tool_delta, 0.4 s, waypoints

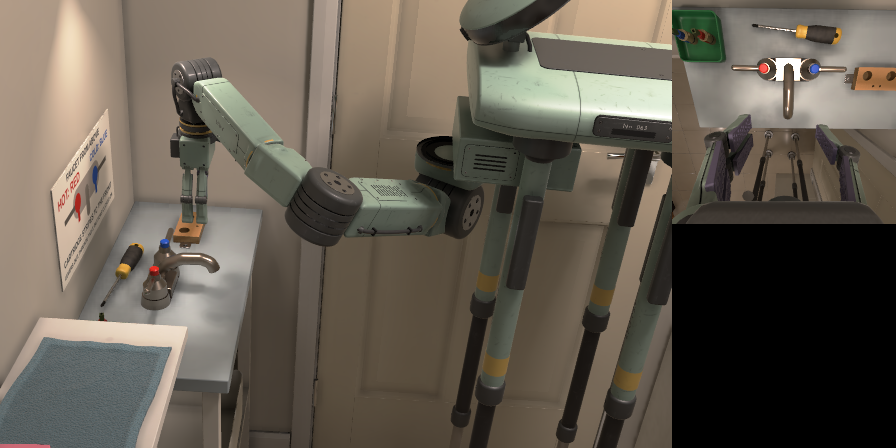R -209 754 1386, 0 100 0, 1 0 100, 80. Camera 954, 3 49 87, 100 -6 0

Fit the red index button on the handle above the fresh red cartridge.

done
